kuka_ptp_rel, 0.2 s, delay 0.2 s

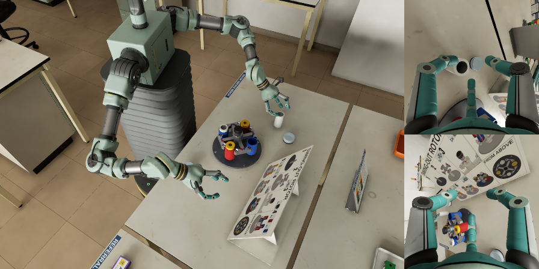R joints -5 58 20 109 -125 67 -31, 505 -470 230, 78 25 -58, -55 -18 -82, 63, tips 0 -39 147, 35 20 147, -35 20 147. L joints 79 26 -104 88 50 -60 -87, 676 93 126, 68 -14 -72, 70 -15 70, 58, tips 0 37 146, 32 -19 147, -32 -18 147. Torso joints 443. Base. Camera 644 -963 1159, -23 59 -78, 95 31 -4

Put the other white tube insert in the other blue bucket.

R: PTP_REL {A1 -0.06, A2 0.00, A3 0.06, A4 0.07, A5 -0.02, A6 0.01, A7 0.04}
R: GRIP(63.6)
L: PTP_REL {A1 -1.21, A2 -0.50, A3 -0.05, A4 -1.45, A5 -1.39, A6 1.14, A7 -0.08}
L: GRIP(58.4)
